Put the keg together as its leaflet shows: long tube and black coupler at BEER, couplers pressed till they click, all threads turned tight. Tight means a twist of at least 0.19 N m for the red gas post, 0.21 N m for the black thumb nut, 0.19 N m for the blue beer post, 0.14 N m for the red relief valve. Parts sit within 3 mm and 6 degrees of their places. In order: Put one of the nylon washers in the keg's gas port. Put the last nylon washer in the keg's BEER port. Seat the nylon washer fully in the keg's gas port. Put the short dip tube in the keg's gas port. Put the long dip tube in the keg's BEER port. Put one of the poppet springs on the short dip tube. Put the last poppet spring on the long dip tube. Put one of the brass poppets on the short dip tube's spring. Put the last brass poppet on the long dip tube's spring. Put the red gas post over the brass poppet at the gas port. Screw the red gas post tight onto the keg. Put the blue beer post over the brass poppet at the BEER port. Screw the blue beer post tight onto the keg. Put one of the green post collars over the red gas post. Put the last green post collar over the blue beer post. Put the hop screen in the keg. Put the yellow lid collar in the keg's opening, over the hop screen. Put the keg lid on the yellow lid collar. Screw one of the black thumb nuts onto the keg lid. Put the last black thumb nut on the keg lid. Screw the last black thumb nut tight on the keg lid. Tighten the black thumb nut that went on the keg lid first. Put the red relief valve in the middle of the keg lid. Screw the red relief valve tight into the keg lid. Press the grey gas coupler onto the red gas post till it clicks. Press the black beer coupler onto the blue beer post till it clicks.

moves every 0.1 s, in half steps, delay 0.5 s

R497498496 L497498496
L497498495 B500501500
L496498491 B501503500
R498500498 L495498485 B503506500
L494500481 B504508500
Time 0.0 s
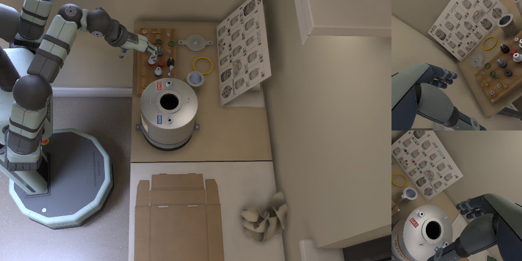C566 R476762428500600500599500514081t513490603i518589604m503590605r489590602e414726370 L446794521500600501401500486081t513510603i518411604m503411605r489410602e408727460

L494500479 B505511500
L493500475 B505512500
L490498471 B505513500
L490498469 B505513500
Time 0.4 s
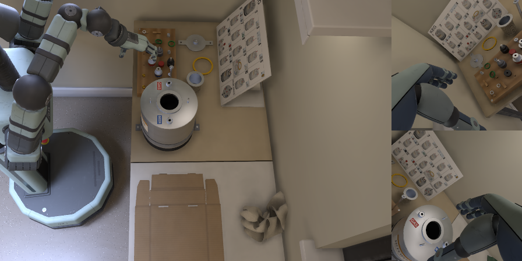C566 R476762428500600500599500514081t513490603i518589604m503590605r489590602e414726371 L446794520500600501401500486081t513510603i518411604m503411605r489410602e408727460

L490496471 B505512500
L491498475 B505511500
L494498479 B504509500
L494498483 B503507500
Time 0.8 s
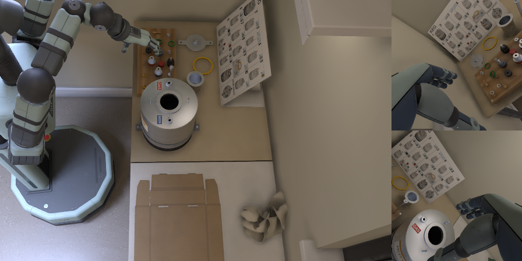C566 R478762433500600500599500514081t513490603i518589604m503590605r489590602e416726376 L446794521500600501401500486081t513510603i518411604m503411605r489410602e409727460

L496498489
hold
hold
hold
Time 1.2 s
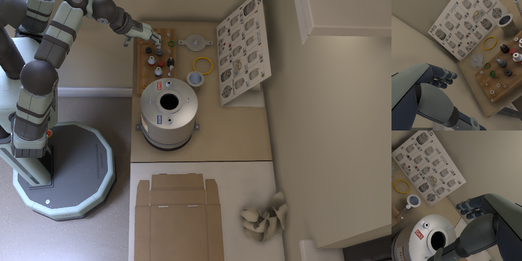C566 R479762439500600500599500514081t513490603i518589604m503590605r489590602e417726381 L446794521500600501401500486081t513510603i518411604m503411605r489410602e409727460

hold
hold
hold
R497498496 Li499500500m500511500r500504501
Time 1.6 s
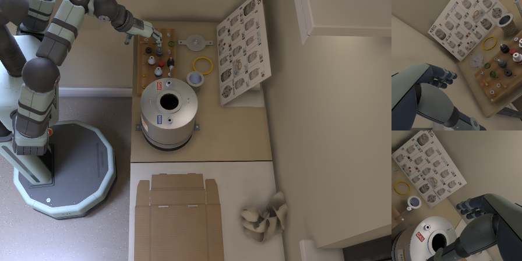C566 R479762440500600500599500514081t513490603i518589604m503590605r489590602e417725383 L446794521500600501401500486081t513510603i518411604m503411605r489410602e409727460

Li497500500m500533492r500524499
Li496500500m501548473r501551481
Li496500500m502540461r502550460
Lm502520466r503530456
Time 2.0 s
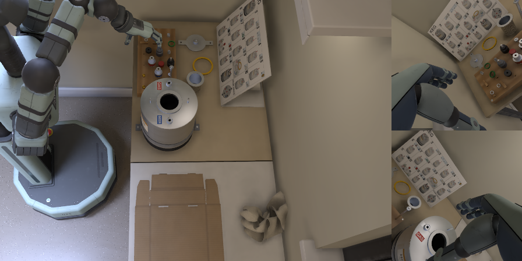C566 R479762440500600500599500514081t513490603i518589604m503590605r489590602e417726383 L446794521500600501401500486081t513510603i518411604m503411605r489410602e409727460

hold
Lm500501493
Lr500500496
hold
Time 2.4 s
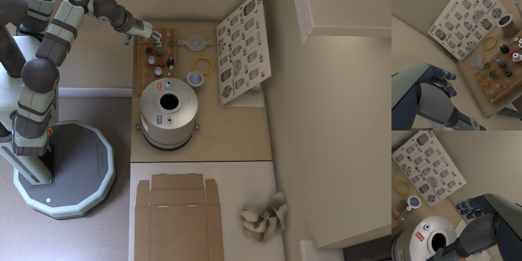C566 R479762440500600500599500514081t513490603i518589604m503590605r489590602e417726383 L446794521500600501401500486063t513510603i514411604m504458581r490459585e409727460

Le518508500
Le531516500
L502504498500498500500t500498501i500503501e531516500
L511524502500492500500t500494501i500506501e522512497
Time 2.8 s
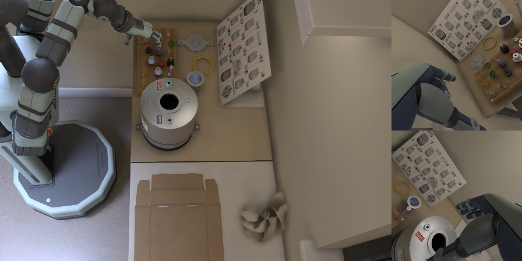C566 R479762440500600500599500514081t513490603i518589604m503590605r489590602e417726383 L446794521500600501401500486060t513511603i513412604m505463563r491467557e409727460

L517546505500484500500t500492500i500509497e516508497
L524564507500474500500t500490496i500510492e511506496
L529574510500468500500t500490494i500508489e512508498
L529576510500466500500i500506488e518512500
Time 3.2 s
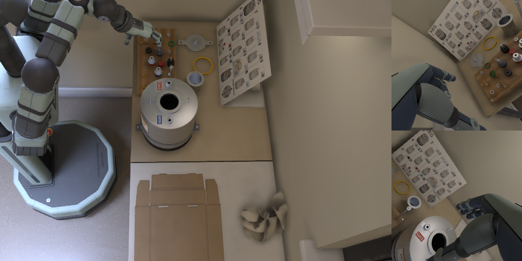C566 R479762440500600500599500514081t513490603i518589604m503590605r489590602e417726383 L446795521500600501401500485060t513510603i513413605m505463562r492467555e414729460

L529572510502466500500i500507493e525514501
L529570510502464500500t496506494i501509496e529516502
L527568511502464500500t499505491i501510499e529520504
L526566509500466502500t499501488i501505499e532524508
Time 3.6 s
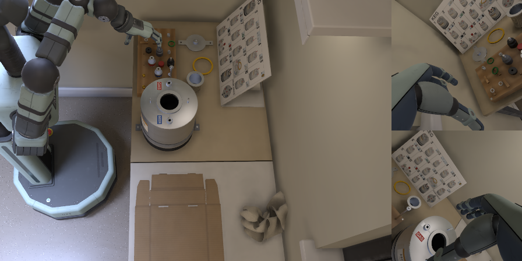C566 R479762440500600500599500514081t513490603i518589604m503590605r489590602e417726383 L452808523500600500405500468040t512497602i513427599m505464562r492467555e416731460

L526566509500466502500t500495491i501505500e537526509
L527568511502466500500t500492494i500503500e540530514
L529570512502466500500t501490496e541534520
L531574512502464500500t501490499e539536531
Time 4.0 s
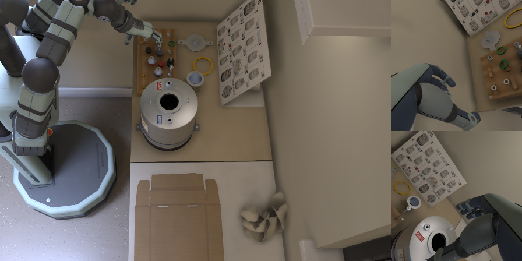C566 R479762440500600500599500514081t513490603i518589604m503590605r489590602e417725383 L458822525500600500415500447032t514493602i513435592m505464562r492467555e420733461

L531576512502466500500t500496499e539538541
L529574510502470500500t500499500e542548536
L524566509502476500500t500499500
L513552505t500499500i500503499
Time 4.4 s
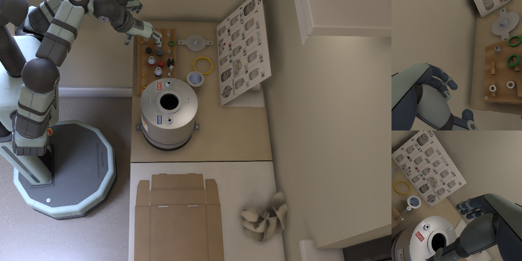C566 R479762440500600500599500514081t513490603i518589604m503590605r489590602e417725383 L465839528500600500434499425022t513487591i514441591m505464562r492467555e430741465

L504534501t500501500i500501500
L500516498t500499500i500499500
Lt500498500i500499500
Li500499500
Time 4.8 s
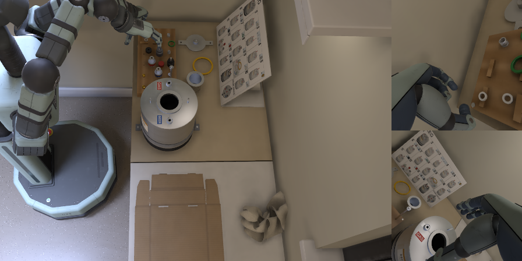C566 R479762440500600500599500514081t513490603i518589604m503590605r489590602e417726383 L472856530500600500452500412017t514482590i514442591m505464562r492467555e439750472

hold
hold
hold
hold
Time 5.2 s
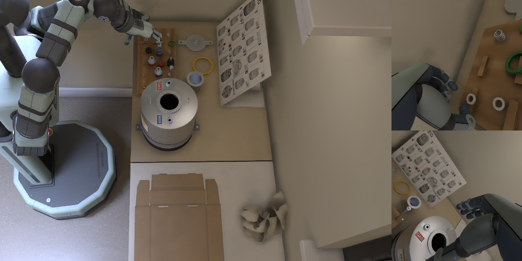C566 R479762440500600500599500514081t513490603i518589604m503590605r489590602e417726383 L473861531500600500453500412016t514481591i514442591m505464562r492467555e442755473

L497496496
hold
L497496496
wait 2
L501506496
L503514493500498500500
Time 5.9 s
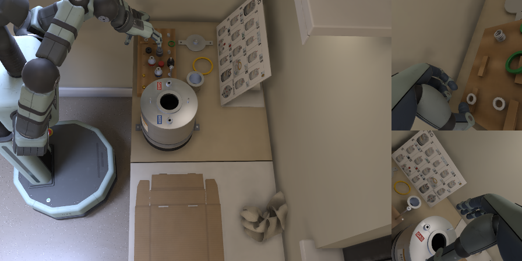C566 R479762440500600500599500514081t513490603i518589604m503590605r489590602e417726383 L473861530500600500453500412015t514480590i514442591m505464562r492467555e441754472

L503516493
L501516494
L499512496
L500508498502500500500
hold
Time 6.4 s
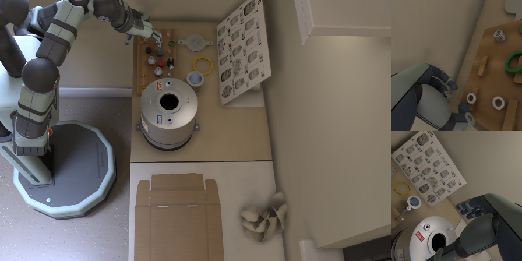C566 R479762440500600500599500514081t513490603i518589604m503590605r489590602e417726383 L473862530500600500453500412015t514480590i514442591m505464562r492467555e442756472

hold
hold
L498498498500502500500t500497500i500503500
Lt501496500i501505500
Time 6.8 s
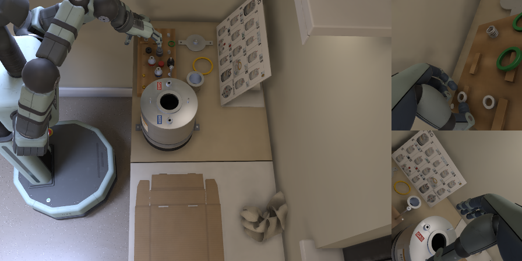C566 R479762440500600500599500514081t513490603i518589604m503590605r489590602e417726383 L473865529500600500454500411015t514480590i514442591m505464562r492467555e444758472

L498498498500502500500t501496500
Li501505500
L500498498500502500500t500498500i500505500
Lt500498500i500505500
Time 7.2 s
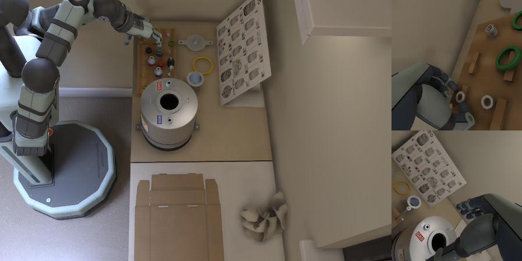C566 R479762440500600500599500514081t513490603i518589604m503590605r489590602e417726383 L473866529500600501453501411014t514479590i514442591m505464562r492467555e444758472

L498498498500502500500t500498500i500505500
L498498498t500501499i500501499
L498498498500502500500t500498498i500502498m500500499r500499499
Lm500500497r500500497
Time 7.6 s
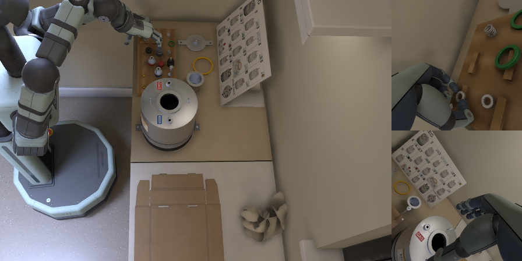C566 R479762440500600500599500514081t513490603i518589604m503590605r489590602e417726383 L473866529500600501452500412007t515475591i515448591m505464562r492467555e444758472

L498494498500498500500t500496499i500503499
L498490498500494500500m500500497r500500498
L500486498500494500500i501504499m500500497r500500498
L500484498t501496499r500500498
